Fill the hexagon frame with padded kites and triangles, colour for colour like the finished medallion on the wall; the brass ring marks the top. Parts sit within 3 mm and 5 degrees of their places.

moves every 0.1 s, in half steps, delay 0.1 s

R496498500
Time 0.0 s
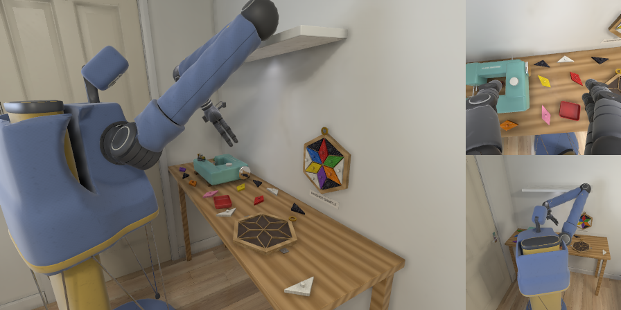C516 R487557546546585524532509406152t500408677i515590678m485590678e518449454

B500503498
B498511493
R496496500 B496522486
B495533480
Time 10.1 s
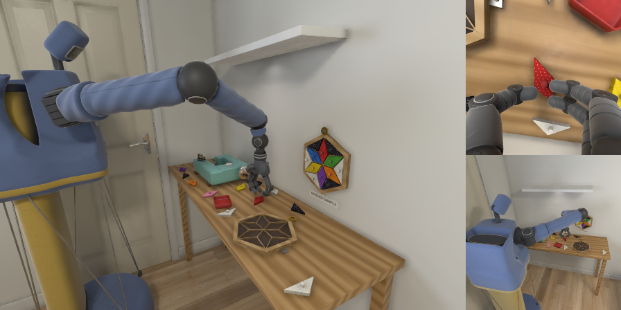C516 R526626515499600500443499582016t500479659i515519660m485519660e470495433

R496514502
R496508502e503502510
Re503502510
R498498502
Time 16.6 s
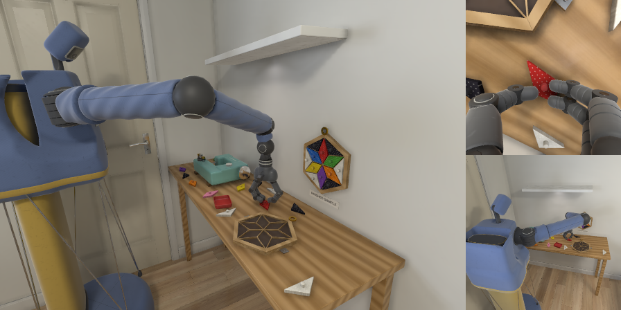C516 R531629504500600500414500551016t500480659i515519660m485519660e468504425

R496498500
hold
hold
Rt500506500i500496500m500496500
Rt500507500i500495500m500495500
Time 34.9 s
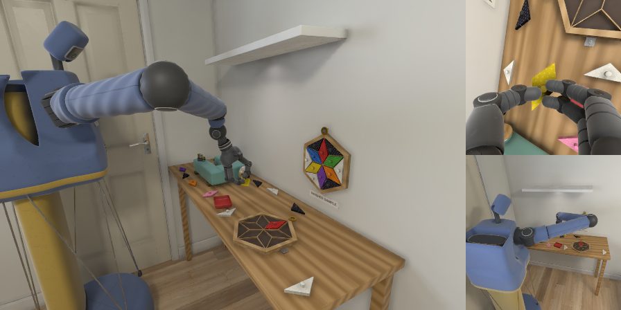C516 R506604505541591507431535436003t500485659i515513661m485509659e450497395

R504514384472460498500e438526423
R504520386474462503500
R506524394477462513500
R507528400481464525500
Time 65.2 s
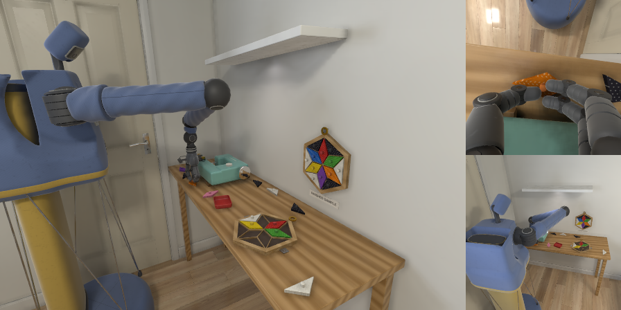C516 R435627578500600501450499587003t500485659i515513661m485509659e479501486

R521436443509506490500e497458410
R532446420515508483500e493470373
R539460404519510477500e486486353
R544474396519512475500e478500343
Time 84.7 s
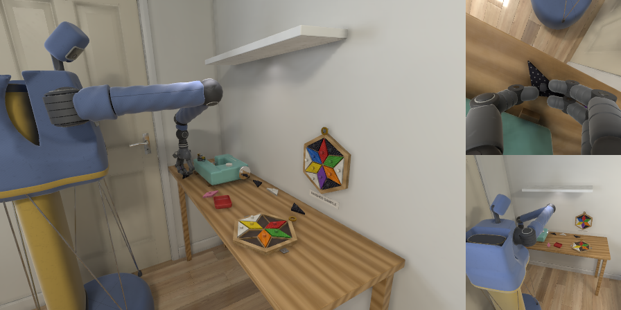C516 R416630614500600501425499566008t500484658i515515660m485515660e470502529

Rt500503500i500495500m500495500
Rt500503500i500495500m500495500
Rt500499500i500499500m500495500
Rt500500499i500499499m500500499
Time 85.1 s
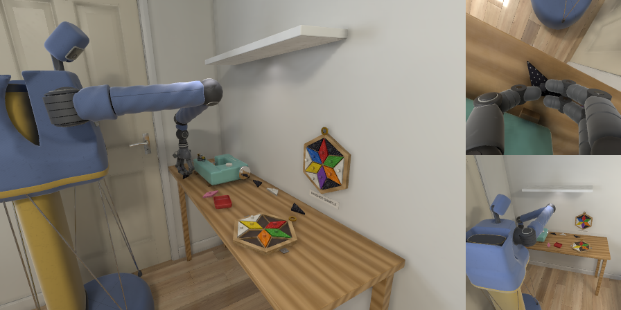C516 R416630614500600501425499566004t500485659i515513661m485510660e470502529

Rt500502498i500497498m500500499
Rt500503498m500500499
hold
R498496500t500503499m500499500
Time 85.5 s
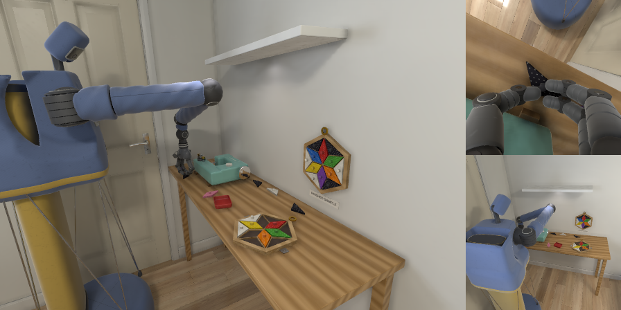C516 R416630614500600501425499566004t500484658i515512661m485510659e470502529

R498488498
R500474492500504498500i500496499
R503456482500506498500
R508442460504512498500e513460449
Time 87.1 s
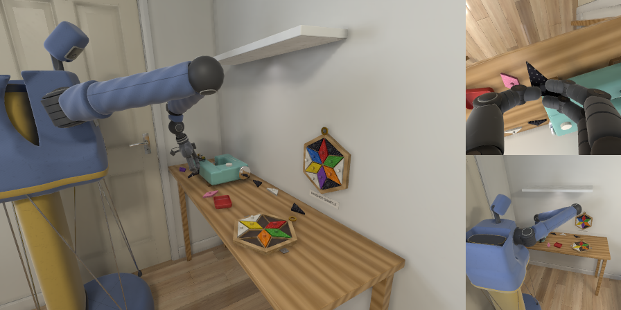C516 R448603549528594519494482598003t500485659i515512661m485509659e473488444

R575488402504544498500e459516370
R577490404506544496500e453518371
R579494406508544494500e448522379
R583496408508544494500e446526385
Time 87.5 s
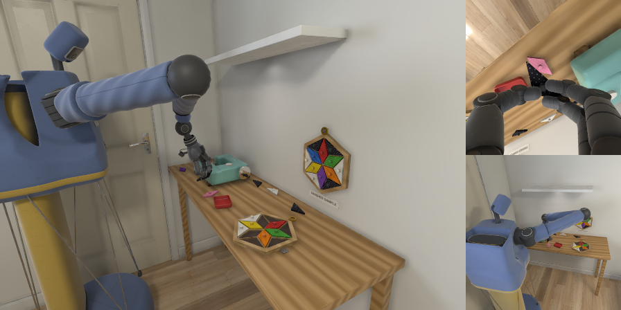C516 R467602526535593514528475593003t500485659i515513661m485508658e463491418

R585498408506544496500e446528393
R587500411506542498500e445526405
R589502413508544498500e447526415
R591504415508544502500e450526425
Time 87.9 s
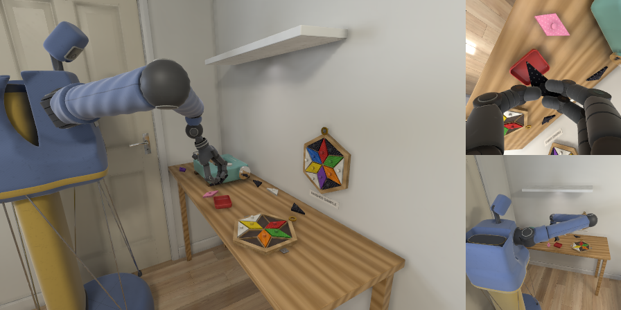C516 R484602509538592508552471580003t500485659i515513661m485508658e452496398

R591508417508544504500e457524440
R593512419507544510500e465518452
R593514419507542514500
R592518421507542520500
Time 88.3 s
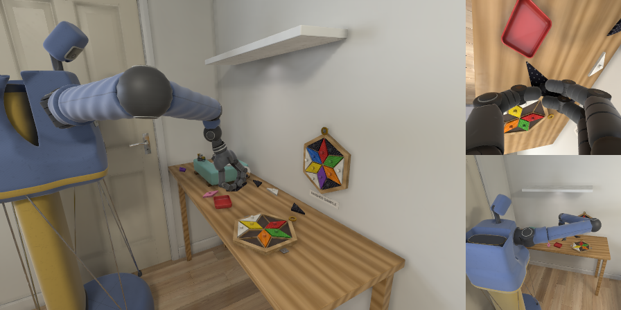C516 R503605491532595503577472558003t500485659i515513661m485508658e445500388

R590524423507542524500
R590530427505540526500e517502521
R586536431504538530500e528502534
R578542436502536528500e536506544
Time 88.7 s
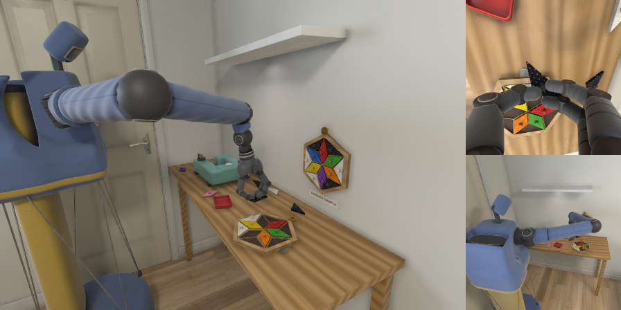C516 R524614473509600501596491528003t500485659i515513661m485508658e448501391

R567550442501532522500e537510548
R551548455499526512500
R532538472500516504500
R513526485500508500500
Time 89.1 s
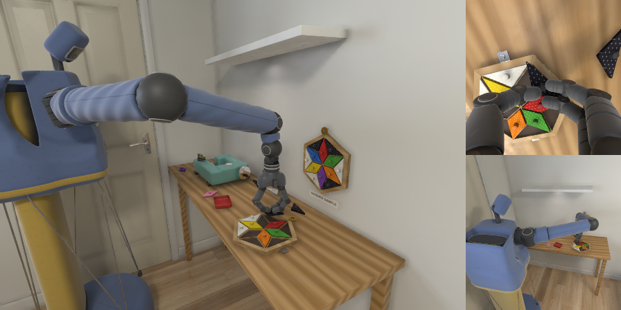C516 R533623465500600500599500513003t500485659i515513661m485508658e453503398

hold
R498498502
R498496502
hold
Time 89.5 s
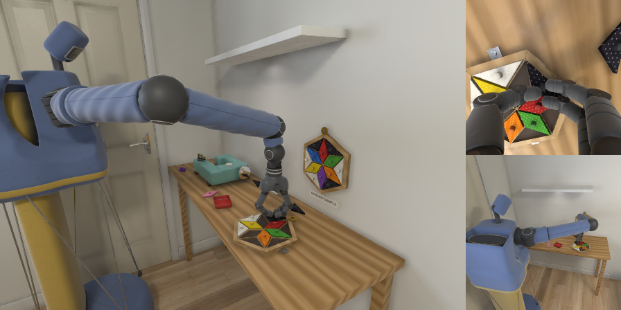C516 R534625464500600501599500512003t500485659i515513661m485508658e454504399

R496498500498502498500
R494500500498506496500
R494504500498508496500
R496506498
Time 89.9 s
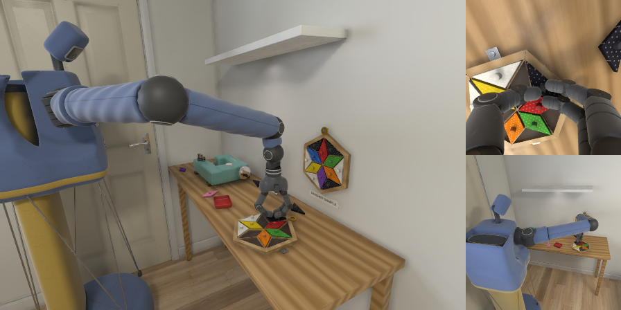C516 R534626464502600499600498508003t500485659i515513661m485508658e453504398

R498506498
R498506500
R498504502
R498502502
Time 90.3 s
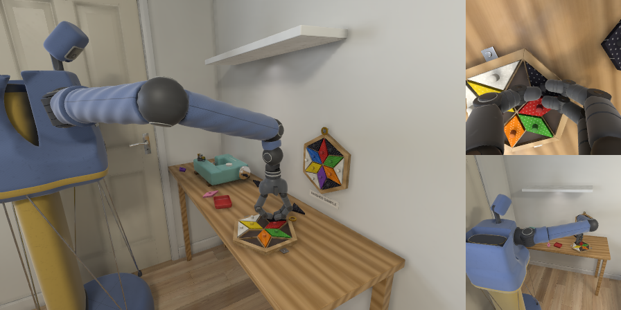C516 R534627464502600499600498508003t500485659i515513661m485508658e453505398

R498500502
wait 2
Rt500502499i500497498
R498496500t500501500i500500501
Rt500498500i500502500m500502500
Rt500497500i500503500m500503500
R496496502t500496500i500505500m500505500
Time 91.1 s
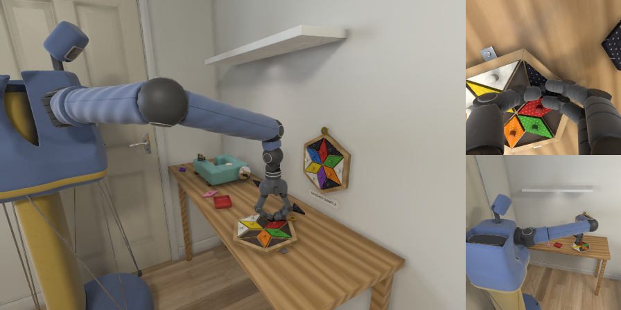C516 R534628464502600499600498508006t500483659i515514661m485510658e453505398

Rt500495500i500506500m500507501
Rt500498500i500504499m500507501
Rm500505501
R498494500m500503501
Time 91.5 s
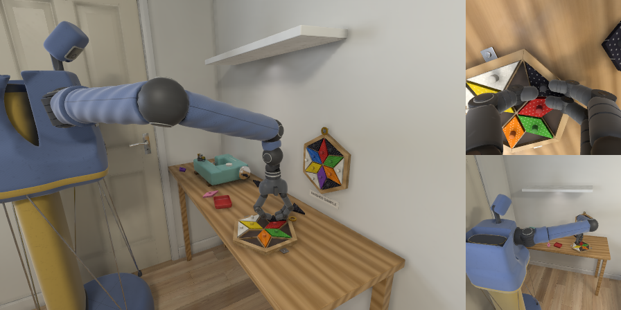C516 R534627464502600499600498508015t500480659i515519660m485517659e453505398

R498488502
R498474508500496498500
R495454516500494498500
R494442532499488490500e496480496
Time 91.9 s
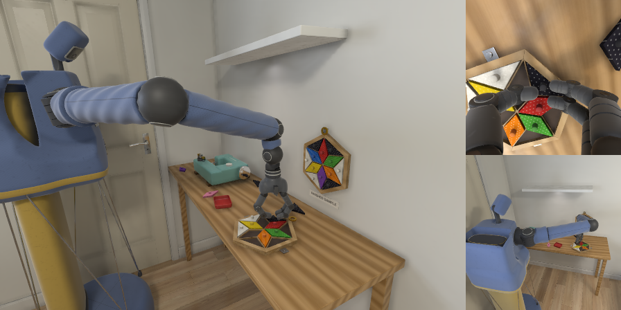C516 R534623465503600500599497510016t500480659i515519660m485518660e453504398

R491442552497480476500
R488452569496472466500i500499500
R488466583496466458500
R489478598494462460500e502498504
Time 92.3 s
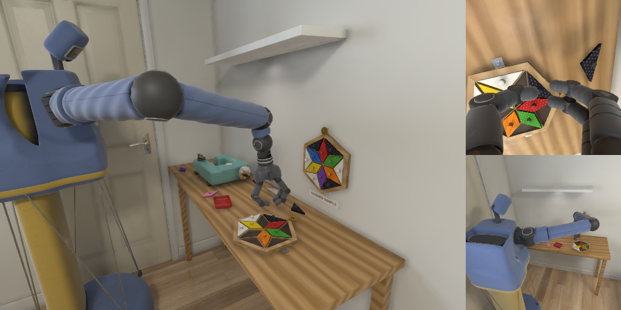C516 R533614476521598499595479525016t500480659i515519660m485518660e450501394

R488488610494458466500e517498523
R491492620491454475500e530498542
R491496624489452485500e541494560
R491500626488450493500e548492577
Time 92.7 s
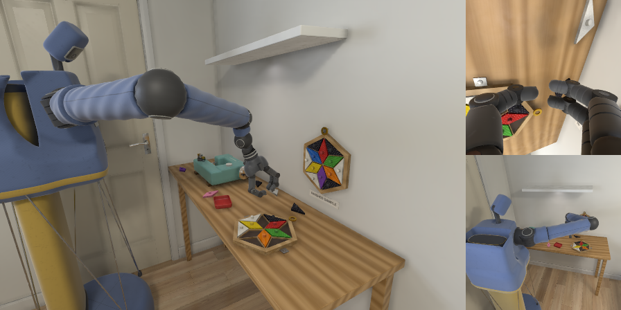C516 R532612499542591504576463554015t500480659i515518660m485518660e456499404

R491500628488450497500e547486585
R491502626488452497500e547490591
R493502628488452495500e543494590
R493506626486452499500e543494600
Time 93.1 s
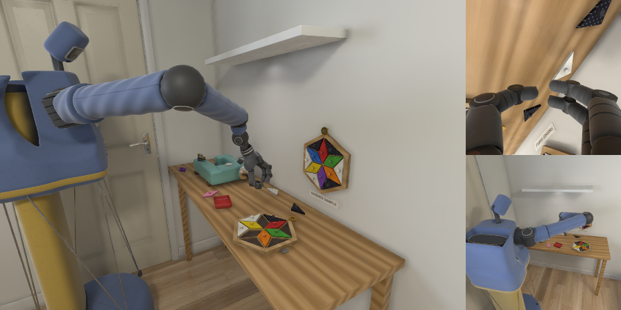C516 R531613526542590510551468580015t500480659i515518660m485518660e466496423

R493508624486452505500e542494612
R496510618483454515500e539490624
R498514608481458527500
R499516592480464533500
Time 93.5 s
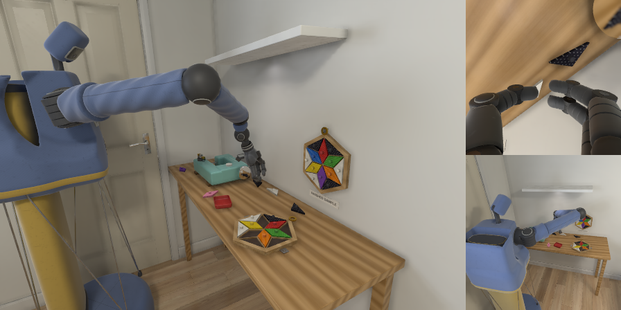C516 R530616554528595511519484597015t500480659i515518660m485518660e475494449

R498518574482472535500
R497522554487478527500
R498526536491486516500
R497520520496492506500
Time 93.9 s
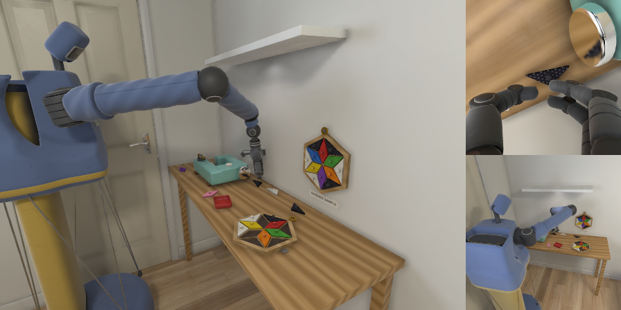C516 R530622566507600503504496600015t500480659i515518660m485518660e478496472

R498508508
hold
hold
hold
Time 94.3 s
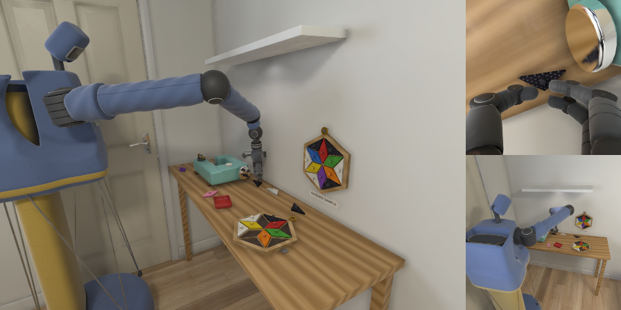C516 R530623568507600503503497600015t500480659i515518660m485518660e478497474

R496508500500500500500
R496518498e501512510
R498522498
R498518500
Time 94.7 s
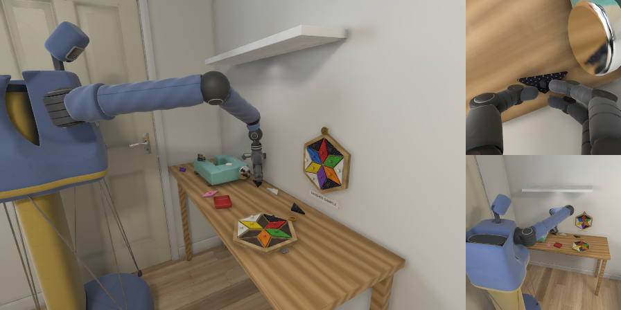C516 R530627567506600503503497600015t500480659i515518660m485518660e478498475

R498514500
R498510500
hold
hold
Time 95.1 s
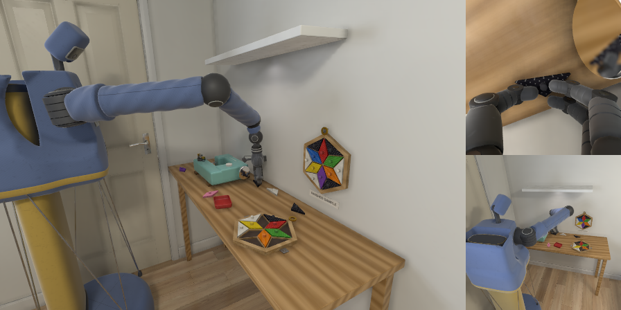C516 R530630567507600503503497600015t500480659i515518660m485518660e479500475

hold
R496496502
R494494502
R494496502
hold
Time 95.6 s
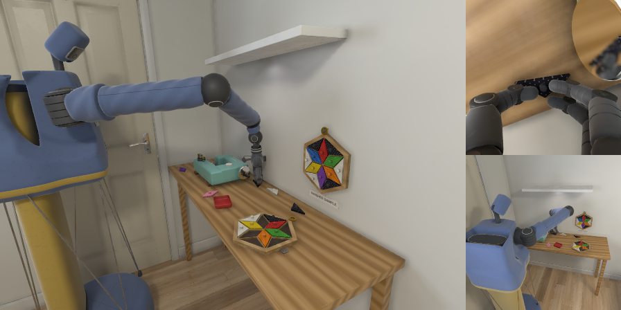C516 R529630567507600503503497600015t500480659i515518660m485518660e479499475

R498500500
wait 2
Rt500504500i500496500m500496500
Rt500505500i500495500m500495500
Ri500495500m500495500
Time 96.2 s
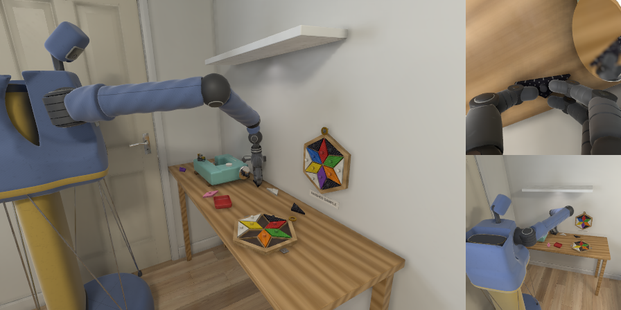C516 R529630567507600503503497600012t500482659i515517660m485517660e479500475

Rt500504500i500495500m500495500
Rt500503500i500495500m500495500
Rt500498500i500501500m500495500
Rt500500499i500499500m500498500
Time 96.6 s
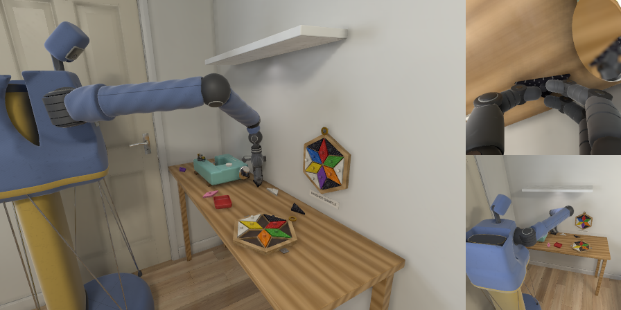C516 R529630567506600503503497600004t500485659i515513661m485510660e479500475

Rt500502498i500498498m500500499
R496496502t500504498i500497499m500500499
R496490500
R496480498t500503499
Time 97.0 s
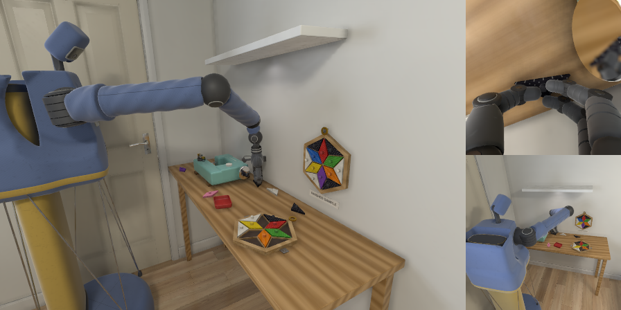C516 R529630568506600503503497600003t500485658i515513660m485509659e479499475

R495464488500498498500i500496499
R491448477502496496500m500499500
R486440457507494486500t500503499i500496498e490466421
R479440437509494474500
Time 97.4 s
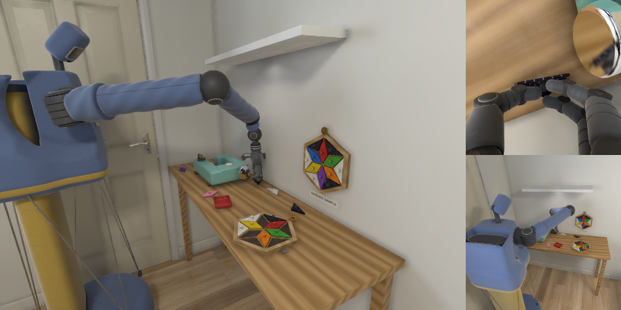C516 R528622564509600504501496600003t500485659i515513661m485509659e477494465

R474448417510492466500
R473458404508490462500
R472470392502488468500e461492366
R470474386495486474500
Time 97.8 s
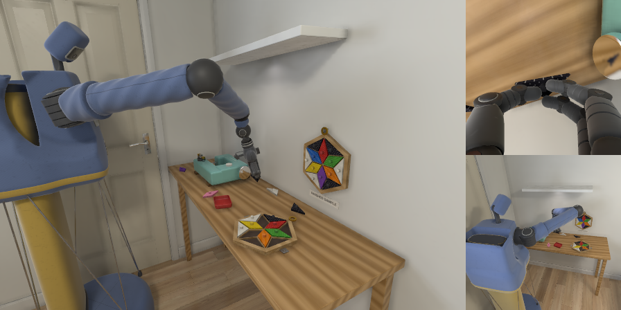C516 R524612546532594512493490599002t500486659i515513661m485508659e470489436

R472478380491484483500
R475484374486484491500
R479486373484486497500e448508395
R479490373482486499500e445508401
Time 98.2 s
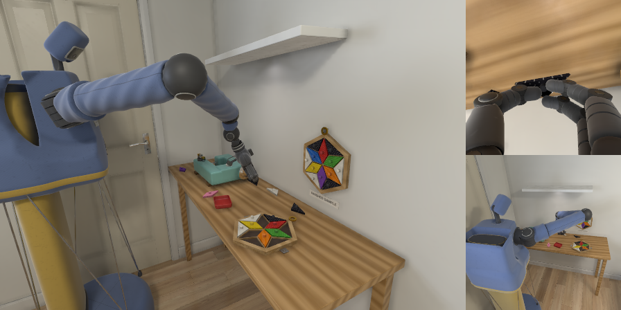C516 R520609520541591509481499598002t500486659i515513661m485508659e460490411

R481492373482484499500e443514407
R481496373482482499500e435530400
R481500371482482501500e431546402
R485502371482482505500e431548410
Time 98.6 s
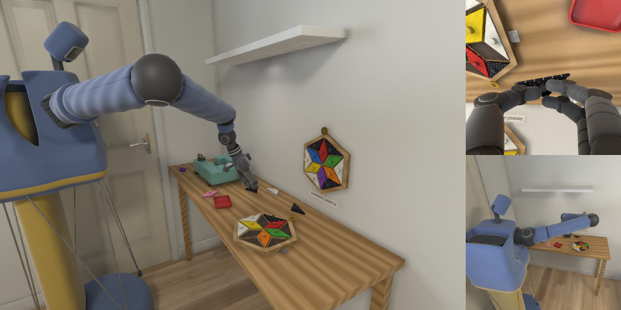C516 R516608489541591503467512594002t500486659i515513661m485508659e446496390

R487506373483482513500
R489506379487482519500
R490512381493480526500
R492516385496478530500
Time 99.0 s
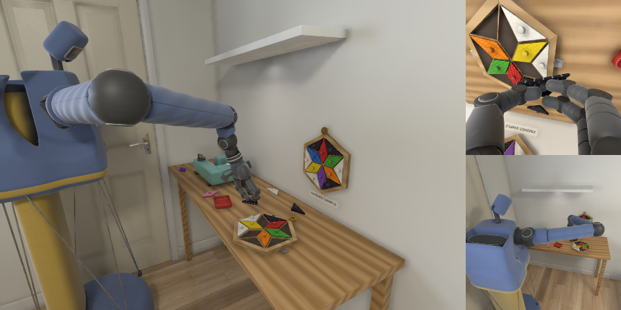C516 R513610466531595500455515588002t500486659i515513661m485508659e432504374

R494522388500478532500
R494526394504480532500
R493534401505482526500
R494540418505484516500
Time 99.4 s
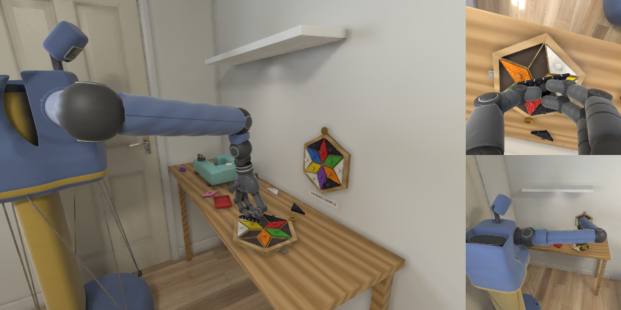C516 R512616443509599505439501579002t500486659i515513661m485508659e424508368

R493540442502488508500
R496532466500492502500
R497516486
hold
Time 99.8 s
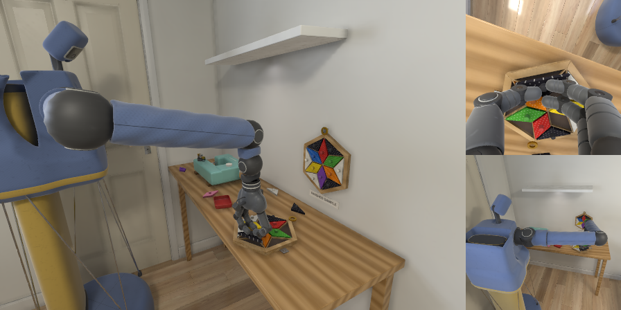C516 R511624431502600507433496574002t500486659i515513661m485508659e422510366

Ri500495498
hold
hold
R500500502496498502500
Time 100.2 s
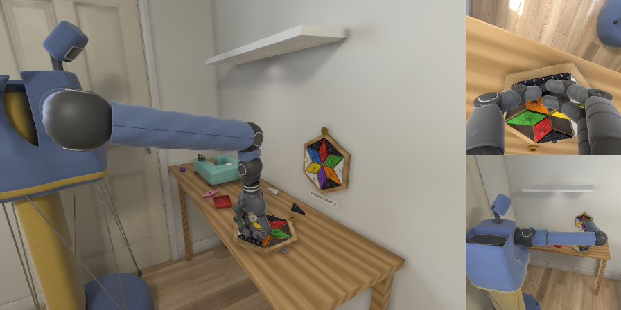C516 R511624431503600507433497574002t500486659i515513661m485508659e422510366

R502504502494498502500
R502506504496498502500
R500506504
R498506502
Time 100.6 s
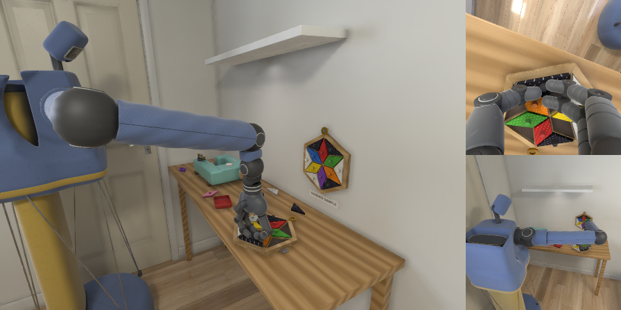C516 R512626432501600504432498573002t500485659i515513661m485508659e425509368

R496506500
R496504500
R496502500
hold
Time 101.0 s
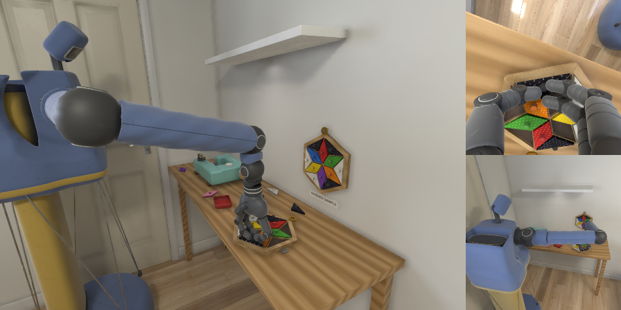C516 R512628432501600504432498573002t500485659i515513661m485508659e425509369

hold
Rt500501500i500497499
R498496502t500501500i500499500
R498494502t500498500i500502500m500502500
Rt500497500i500503500m500503500
Rt500495500i500505500m500505500
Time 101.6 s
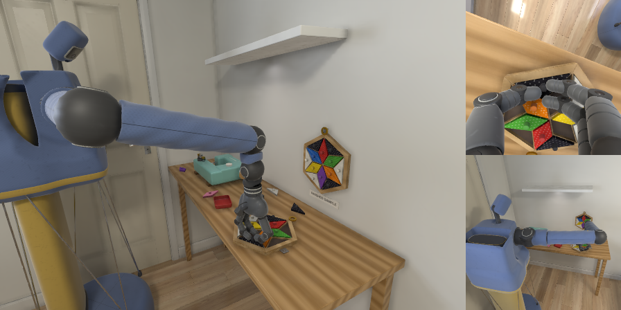C516 R512627432501600504432498573005t500484659i515515661m485510659e425509369

Rt500495500i500505500m500508501
Rt500497500m500507501
Rt500499499i500501499
R498492502m500503500
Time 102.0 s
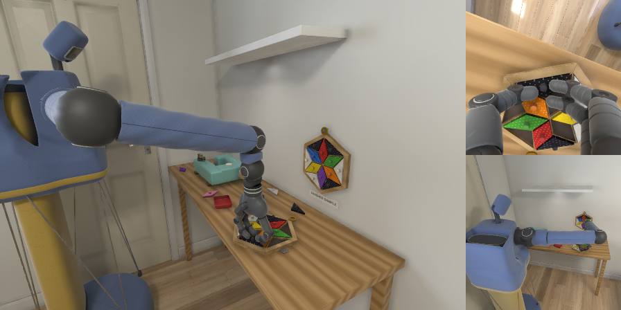C516 R512627432501600504432498573016t500480659i515519660m485517660e425509369

R498484502
R499466510
R503450520500502496500
R510442541497504486500
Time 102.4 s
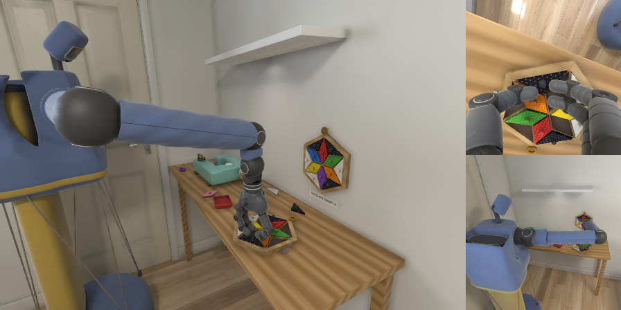C516 R513620434504600504433499574016t500480658i515519660m485519660e425509368

R513446559491506473500
R518456579490508463500
R521470589492508458500e515490513
R527482602496508460500e534482530
